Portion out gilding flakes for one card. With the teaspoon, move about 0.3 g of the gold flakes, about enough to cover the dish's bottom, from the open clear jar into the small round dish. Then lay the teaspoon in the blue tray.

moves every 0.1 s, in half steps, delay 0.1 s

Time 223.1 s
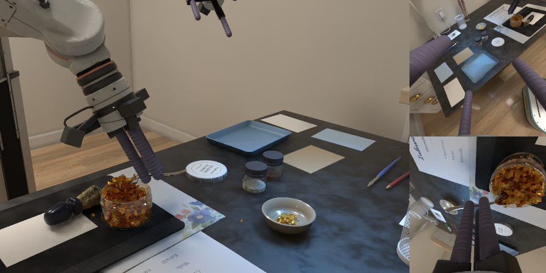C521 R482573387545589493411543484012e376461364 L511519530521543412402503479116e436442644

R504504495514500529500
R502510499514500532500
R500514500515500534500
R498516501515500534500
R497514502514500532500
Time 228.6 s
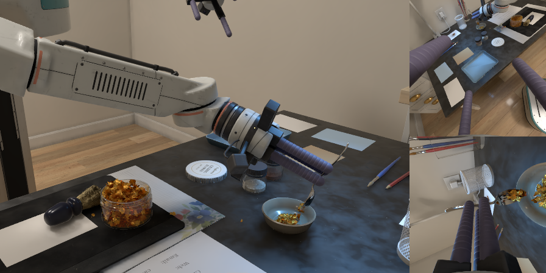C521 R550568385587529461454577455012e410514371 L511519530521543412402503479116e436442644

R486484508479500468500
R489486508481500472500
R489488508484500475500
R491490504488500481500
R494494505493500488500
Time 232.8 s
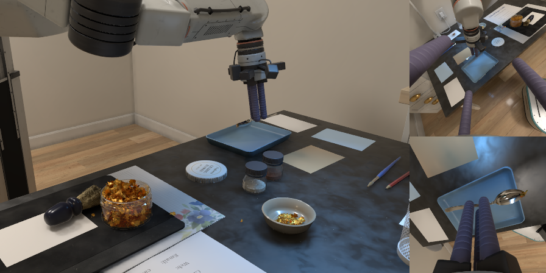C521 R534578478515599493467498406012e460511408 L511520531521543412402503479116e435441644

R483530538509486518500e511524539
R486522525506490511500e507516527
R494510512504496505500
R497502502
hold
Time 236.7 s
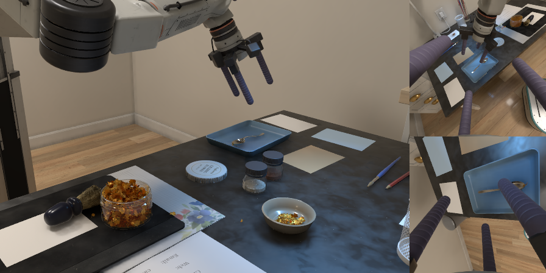C521 R532562487549586510483521404098e450516398 L511520531521543412402503479116e435442644

R496462498507500465500
R497468500506500471500
R497474500505500476500
R497482500504500482500e481514492
R497490500e488514497
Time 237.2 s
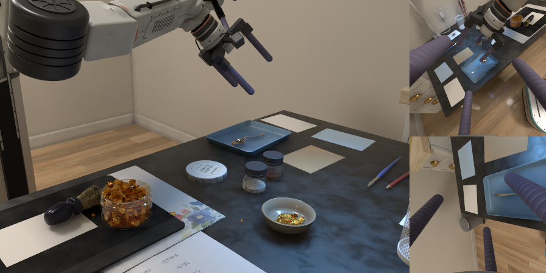C521 R531553487571569515491530405116e442517391 L511519531521543412402503479116e436442644

R497494500500500497500e497506500
hold
hold
hold
hold
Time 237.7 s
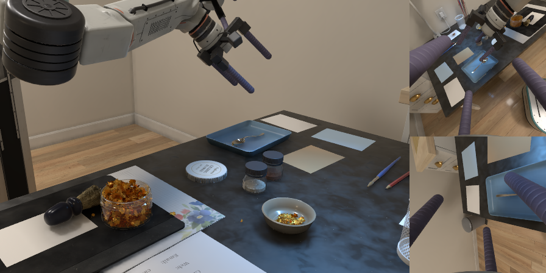C521 R531552487573567515491531405116e440519390 L511520531521543412402503479116e435442644

hold
hold
hold
hold
hold
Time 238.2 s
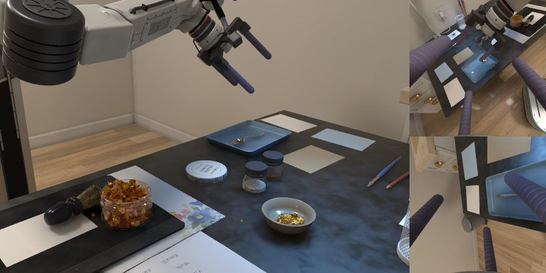C521 R531552487573567515491531405116e440519390 L511519531521543412402503479116e435442644

done
